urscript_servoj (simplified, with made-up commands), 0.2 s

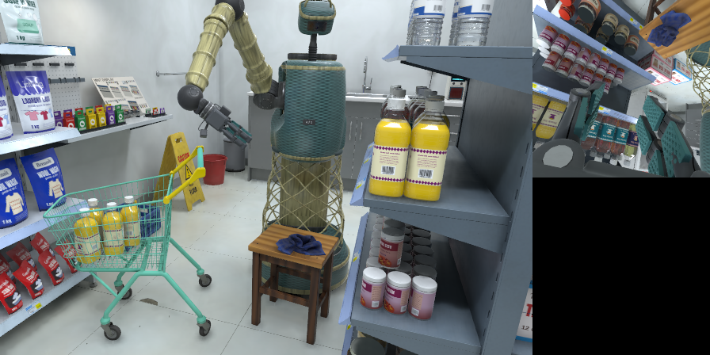R joints 140 13 -9 97 -135 74 41, 736 -230 931, -12 78 -61, -99 -16 -1, 55. Torso joints 489. Base. Camera 2031 -21 1195, -95 -9 -29, -11 99 2
servoj([2.4507, 0.2208, -0.1565, 1.6886, -2.3524, 1.2915, 0.7131])
rq_move(130)
set_torso([0.489])
set_base([0.000, 0.000, 0.0000])

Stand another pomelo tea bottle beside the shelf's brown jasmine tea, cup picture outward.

servoj([2.4518, 0.2219, -0.1575, 1.6895, -2.3531, 1.2918, 0.7121])
set_base([0.000, 0.000, -0.0356])
